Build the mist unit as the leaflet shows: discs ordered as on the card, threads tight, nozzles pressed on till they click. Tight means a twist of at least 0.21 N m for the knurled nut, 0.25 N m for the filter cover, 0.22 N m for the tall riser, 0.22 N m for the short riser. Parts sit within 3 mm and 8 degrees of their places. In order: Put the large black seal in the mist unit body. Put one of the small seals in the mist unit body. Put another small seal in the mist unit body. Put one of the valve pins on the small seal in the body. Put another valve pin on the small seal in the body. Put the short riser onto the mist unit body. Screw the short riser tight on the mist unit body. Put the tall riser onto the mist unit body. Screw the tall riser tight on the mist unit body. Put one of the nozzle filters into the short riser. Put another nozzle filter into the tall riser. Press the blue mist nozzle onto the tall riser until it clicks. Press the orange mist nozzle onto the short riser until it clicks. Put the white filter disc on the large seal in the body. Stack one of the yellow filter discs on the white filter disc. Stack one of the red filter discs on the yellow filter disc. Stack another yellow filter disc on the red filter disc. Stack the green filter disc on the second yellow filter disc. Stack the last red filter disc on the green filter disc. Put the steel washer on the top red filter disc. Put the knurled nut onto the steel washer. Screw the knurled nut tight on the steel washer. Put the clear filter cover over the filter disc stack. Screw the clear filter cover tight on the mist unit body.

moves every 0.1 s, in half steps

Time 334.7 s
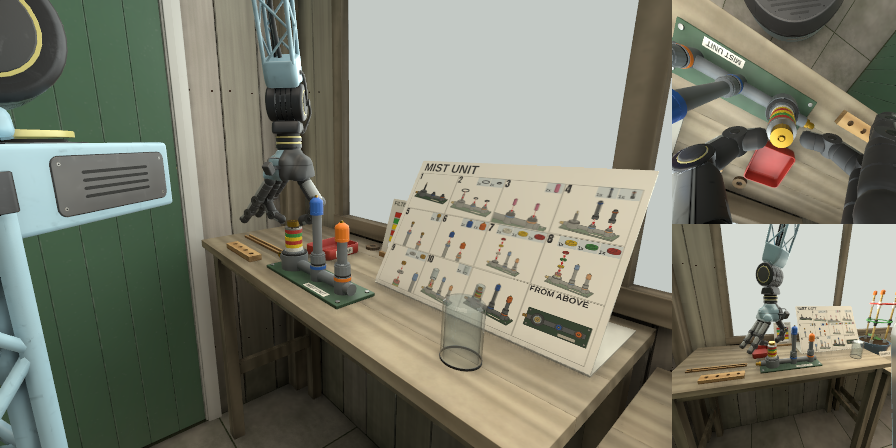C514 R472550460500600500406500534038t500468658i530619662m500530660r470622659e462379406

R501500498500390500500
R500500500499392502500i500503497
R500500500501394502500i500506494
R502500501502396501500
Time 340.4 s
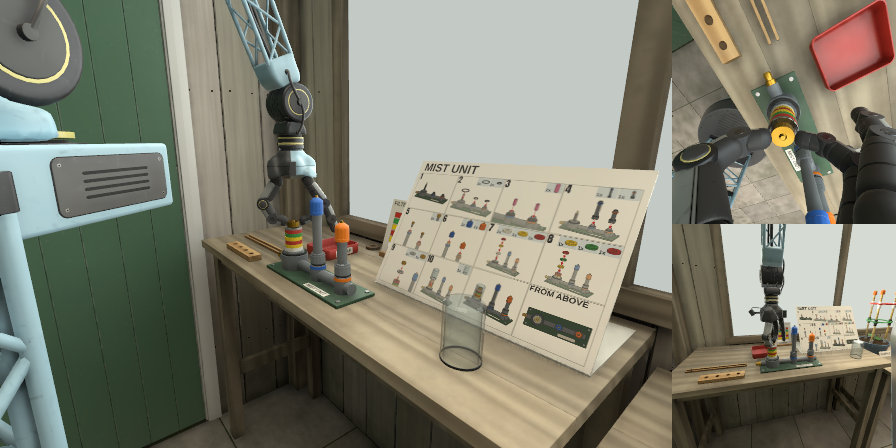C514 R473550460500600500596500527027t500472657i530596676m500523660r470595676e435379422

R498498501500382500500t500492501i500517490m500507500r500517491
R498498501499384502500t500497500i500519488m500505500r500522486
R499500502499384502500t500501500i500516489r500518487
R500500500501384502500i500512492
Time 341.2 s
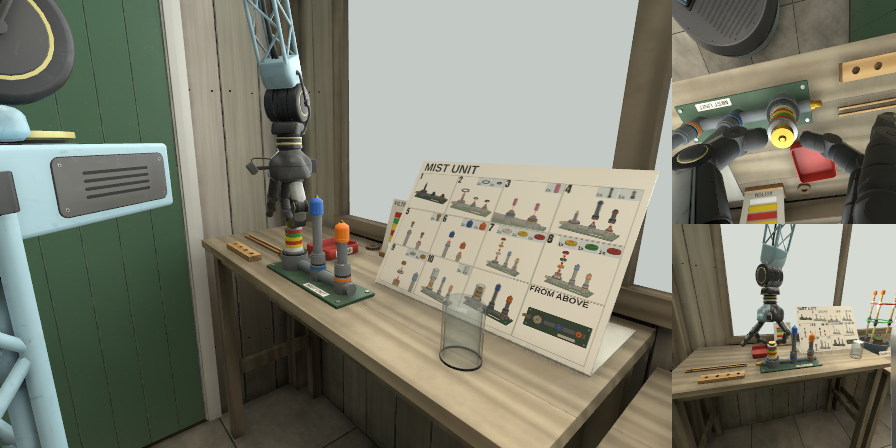C514 R473550460500600500453501588038t500468658i530621661m500530660r470625657e455379411

R501500498501386502500
R500500500501390502500
R498500499502390501500i500501499
R500500500502390501500
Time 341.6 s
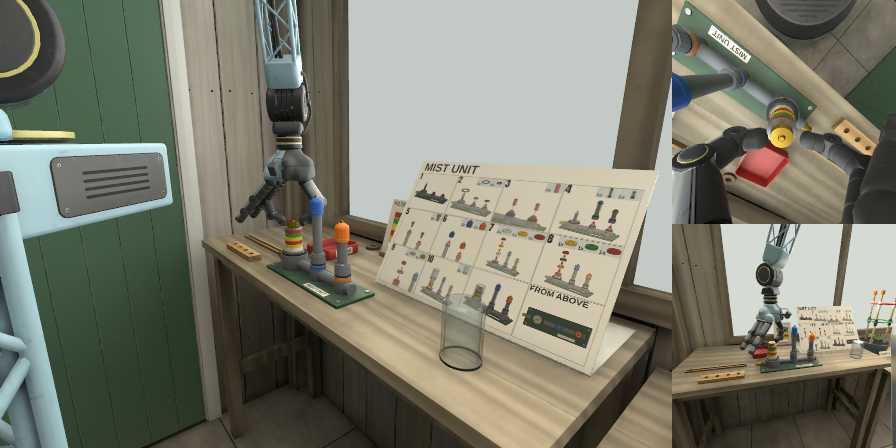C514 R472550460500600500402500522038t500468658i530625657m500530660r470625657e465380405

R501500498500392500500
R501500498500394500500
R500500500500396500500
R500500500502398501500
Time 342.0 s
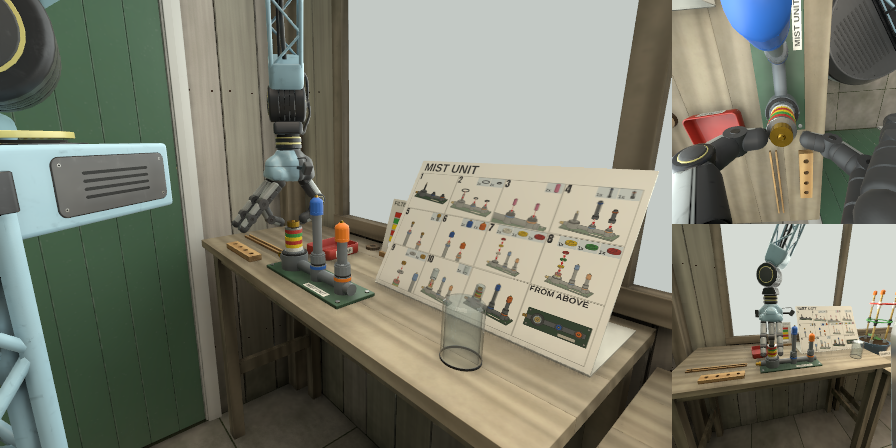C514 R473550460501600499418500443038t500468658i530625657m500530660r470625657e476384399

R500500500501400502500
R500500500499404502500
R502500501500408500500
R500500500502440501500
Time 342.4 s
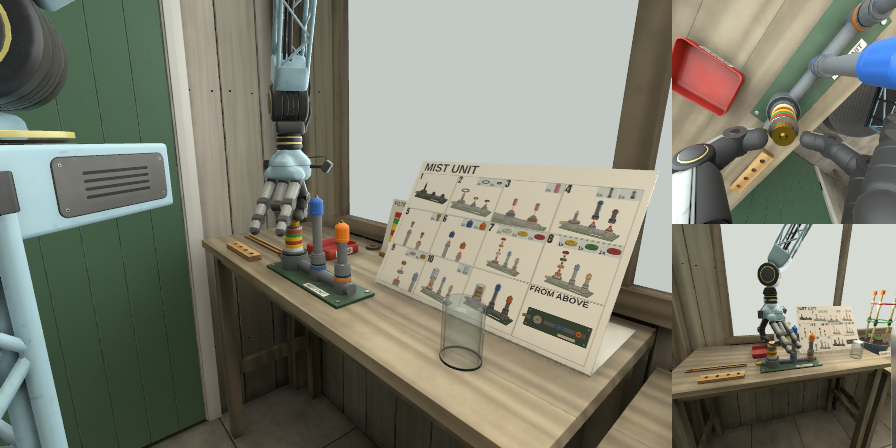C514 R473550460500600499478499403038t500468658i530625657m500530660r470624657e486389392

hold
R500500500500498500500
hold
Rt500501500m500499500
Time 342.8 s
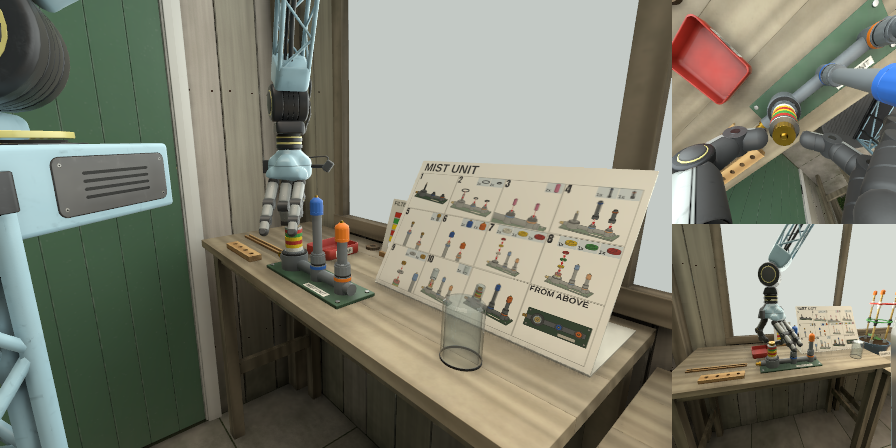C514 R473550460500600500487500401038t500468658i530625657m500530660r470624657e487390391

R501500498500502500500t500505500m500496500
hold
R500500500500504500500m500496500
Rt500503500m500496500
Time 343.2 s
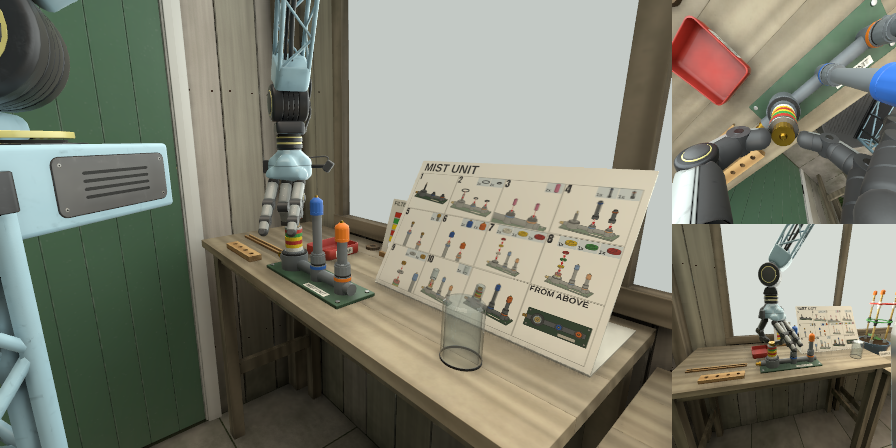C514 R473550460500600500486500401030t500472658i530625657m500526660r470624657e487389391

R500500500500502500500m500496500
R500500500500502500500t500503500m500496501
Rt500498500m500496501
R500500500500506500500t500500499i500499501m500498499
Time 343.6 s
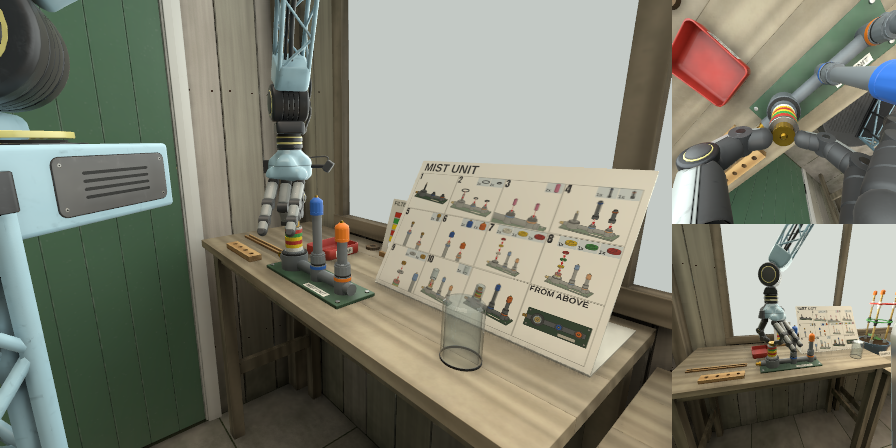C514 R473550460500600500484500401025t500474658i530625657m500523661r470624657e487389392

R498500499500540500500t500503498i500495504m500494497r500496503
R498502499500576500500t500505497i500493506m500492495r500493506
R498500501500596500500i500493506r500493506
R499500502498600499500t500506498i500492506m500492497r500492506
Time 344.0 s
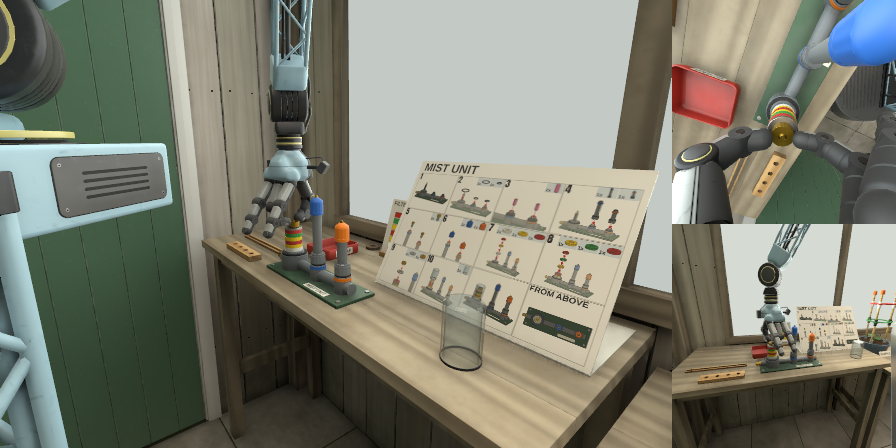C514 R473550460500600500440500420023t500474657i530619662m500521659r470619662e480386395

R500500500498602499500i500492506r500492506
R500500500498604499500i500492506r500492506
R500500500498606499500i500492505r500492505
R500502500498608499500t500506498i500492505r500492505
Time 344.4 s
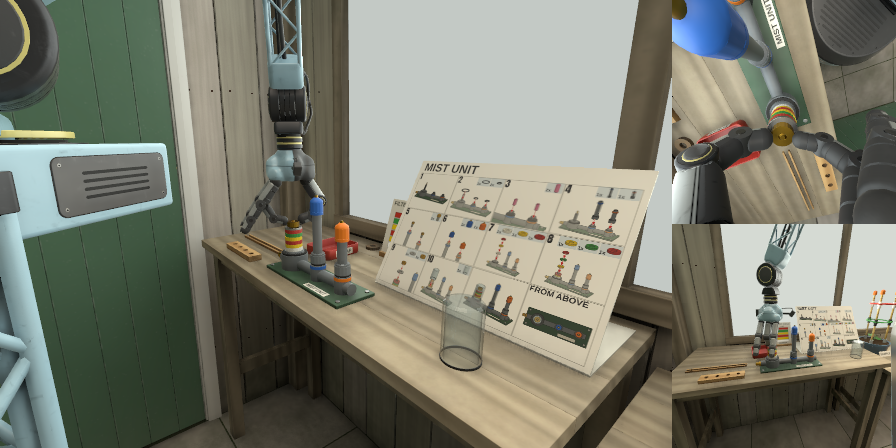C514 R473550460500600500401500487022t500474657i530610669m500520659r470610669e470382402

R498502499500610500500i500495503
R499502498500610500500i500494503r500493504
R499502498498610499500
R499502498498614499500
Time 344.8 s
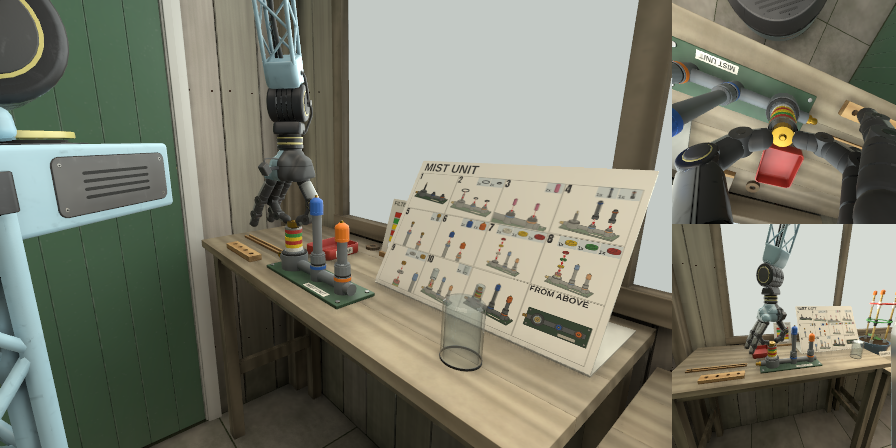C514 R473550461500600500424500565022t500475657i530601673m500520659r470601674e460379408

R499502498498616499500i500496502r500497501
R499502498498616499500i500495502
R499502498498616499500r500498501
R499502498499616498500i500496501r500496501
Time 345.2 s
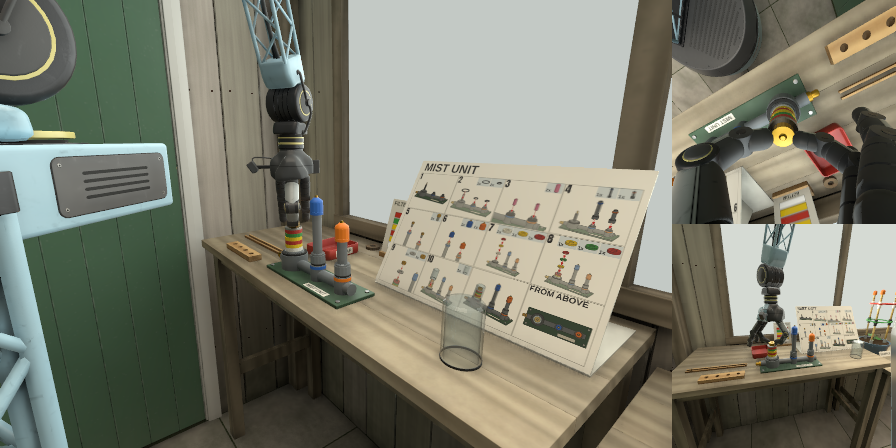C514 R473550461499600500503500600022t500475657i530596676m500521659r470598675e450378414

R499502498499616498500
R497502497501616498500
R499502498500616500500
R499502498500616500500
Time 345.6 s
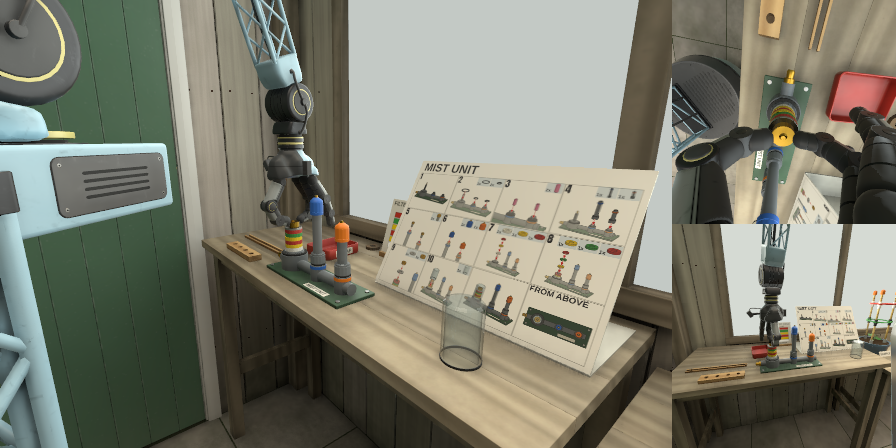C514 R473550460500600500579500561022t500475657i530594676m500521659r470594676e440379419

R498502499498616499500
R498502499499614498500
R498502499499606498500
R500502500500568500500
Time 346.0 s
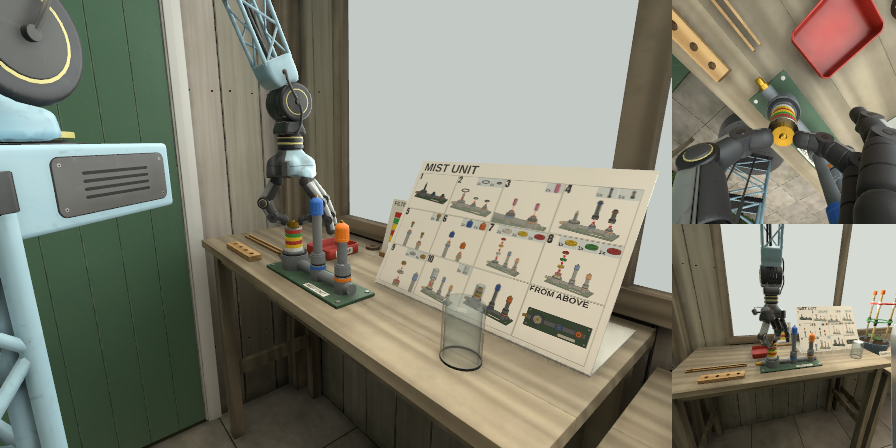C514 R473550460500600500598500480022t500475657i530594676m500521659r470594676e429380425

R500502500500524500500t500504498i500502500m500494498r500502500
Rt500503499i500506498m500496499r500505498
Rt500502499i500507497r500507497
Ri500506497m500497499r500506497
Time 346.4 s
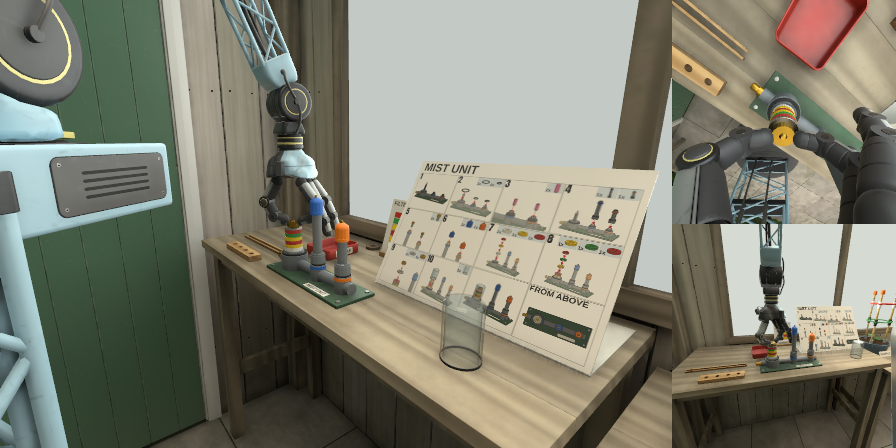C514 R473550460500600500595500469023t500475657i530599674m500521660r470599674e428381426

Rt500501500i500499500m500498500r500501500
Rt500501500i500495502m500499500r500495502
R500502500500496500500t500499500m500501500
R500502500500490500500
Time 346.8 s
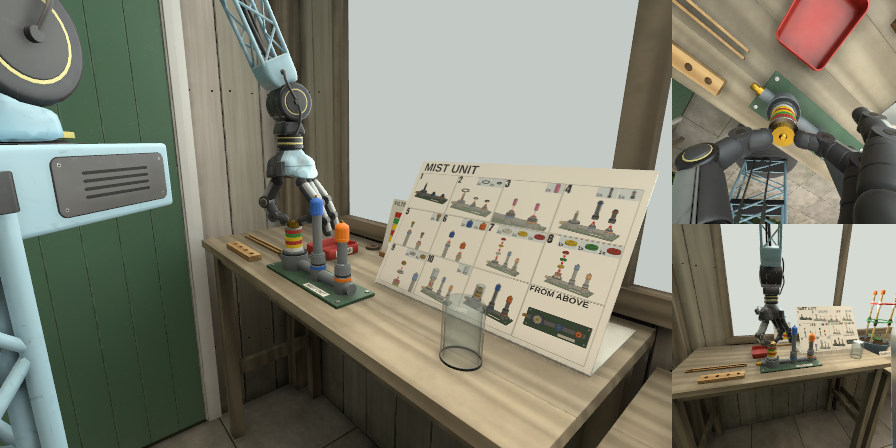C514 R473550460500600500596500471025t500474657i530597675m500522660r470596675e428381426

R500502500500458500500t500498500m500501500
R500502500500418500500t500497500m500503500
R500502500499398502500t500493500i500508496m500507500r500509496
R499500502499392502500t500493501i500515492m500508500r500518490
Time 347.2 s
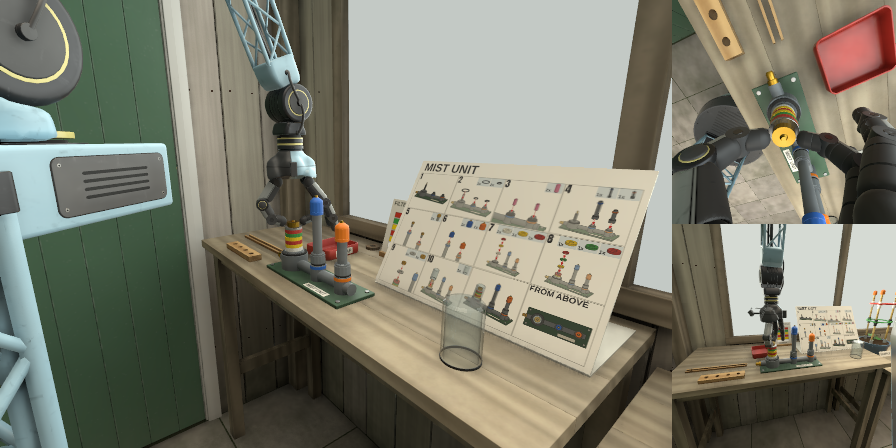C514 R473551460500600500595500531033t500470657i530600674m500527660r470600674e434380423

R499498502500390500500t500496501i500517490m500505500r500520488
R500498500500392500500t500499500i500516489m500501500r500518488
R498500499499392502500t500501500i500513490r500512491
R499500502499392502500i500510493r500508494
